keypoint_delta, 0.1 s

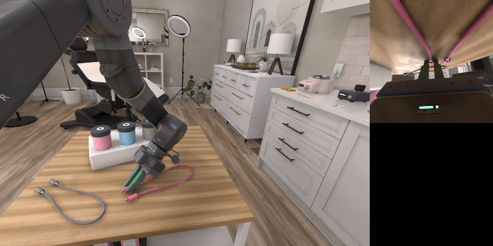R -161 398 413, -58 71 -40, 57 1 -82, 13. Base. Camera 1215, 1 40 92, 100 -3 0

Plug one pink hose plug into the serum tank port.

R499494499508502491494502512 B500500500
